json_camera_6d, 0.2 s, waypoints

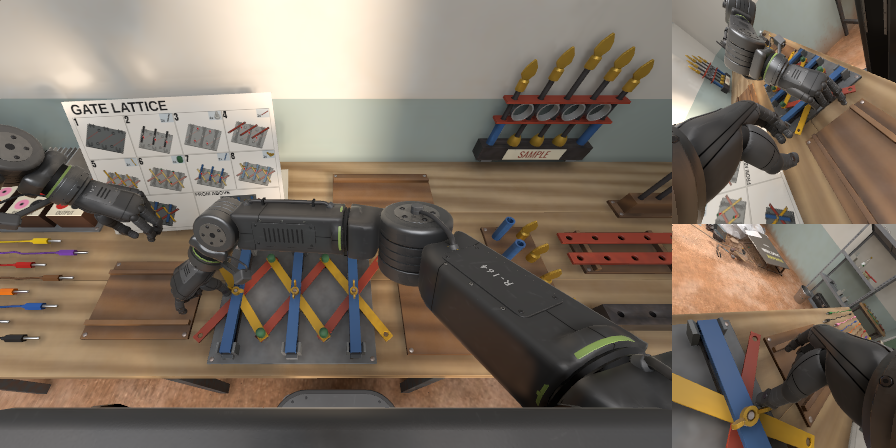R -258 150 562, -1 58 82, -87 41 -29, 47, tips 18 0 105, 12 83 105, 5 37 62, -9 34 55, -18 33 50. L -360 19 531, -1 57 82, -100 0 -1, 20, tips 13 -23 104, 20 -56 105, 6 -56 105, -8 -34 56, -18 -33 50. Base. Head 0 55. Camera 597, 0 -57 -82
{"right": {"position": [-0.258, 0.150, 0.562], "rotation": [0.500, 0.709, -0.498, -0.866, 0.406, -0.293], "gripper": 0.047, "thumb": [0.018, 0.000, 0.105], "index": [0.012, 0.083, 0.105], "middle": [0.005, 0.037, 0.062], "ring": [-0.009, 0.034, 0.055], "little": [-0.018, 0.033, 0.050]}, "left": {"position": [-0.360, 0.019, 0.531], "rotation": [0.004, 0.819, -0.573, -1.000, -0.001, -0.008], "gripper": 0.020, "thumb": [0.013, -0.023, 0.104], "index": [0.020, -0.056, 0.105], "middle": [0.006, -0.056, 0.105], "ring": [-0.008, -0.034, 0.056], "little": [-0.018, -0.033, 0.050]}, "base": [0.000, 0.000, 0.000], "head": [0.000, 0.959]}

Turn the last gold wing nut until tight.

{"right": {"position": [-0.252, 0.139, 0.571], "rotation": [0.503, 0.709, -0.495, -0.864, 0.408, -0.295], "gripper": 0.047, "thumb": [0.012, 0.000, 0.105], "index": [0.012, 0.083, 0.105], "middle": [0.005, 0.037, 0.062], "ring": [-0.009, 0.034, 0.055], "little": [-0.018, 0.032, 0.049]}, "left": {"position": [-0.360, 0.019, 0.531], "rotation": [0.004, 0.819, -0.574, -1.000, 0.000, -0.007], "gripper": 0.020, "thumb": [0.013, -0.023, 0.104], "index": [0.020, -0.056, 0.105], "middle": [0.006, -0.056, 0.105], "ring": [-0.008, -0.034, 0.056], "little": [-0.017, -0.033, 0.050]}, "base": [0.000, 0.000, 0.000], "head": [0.001, 0.958]}
